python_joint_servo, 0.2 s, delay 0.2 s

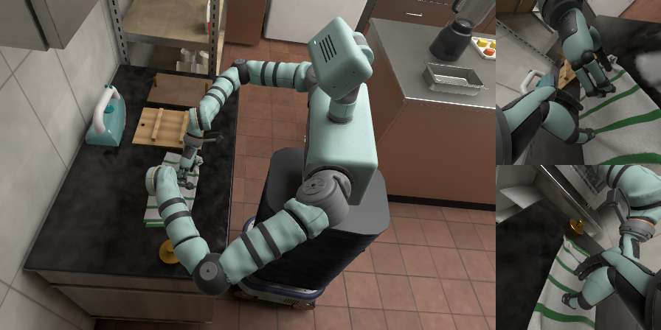R joints 75 36 -68 100 86 -59 17, 467 54 56, 4 3 -100, 24 97 4, 36, tips 13 15 104, 18 64 105, 3 63 105. L joints 61 54 -53 100 94 -62 5, 531 111 57, 5 -2 -100, -44 90 -4, 37, tips 13 -15 104, 17 -64 106, 4 -64 105. Torso joints 208. Base. Camera 277 650 935, -1 -62 -79, -98 -15 12
right.servo_j([1.309, 0.621, -1.193, 1.744, 1.494, -1.030, 0.305])
right.gripper.move(0.036)
right.move_thumb(0.013, 0.015, 0.104)
right.move_index(0.018, 0.064, 0.105)
right.move_middle(0.003, 0.063, 0.105)
left.servo_j([1.064, 0.936, -0.923, 1.751, 1.637, -1.075, 0.079])
left.gripper.move(0.037)
left.move_thumb(0.013, -0.015, 0.104)
left.move_index(0.017, -0.064, 0.106)
left.move_middle(0.004, -0.064, 0.105)
torso.move(0.208)
base.move(0.000, 0.000, 0.000)

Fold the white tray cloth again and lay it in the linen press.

right.servo_j([1.375, 0.499, -1.178, 1.511, 1.882, -1.143, -0.178])
right.move_thumb(0.013, 0.014, 0.104)
right.move_index(0.018, 0.063, 0.105)
left.servo_j([1.185, 0.784, -0.933, 1.441, 2.000, -1.285, -0.352])
left.move_thumb(0.013, -0.014, 0.104)
left.move_index(0.017, -0.064, 0.105)
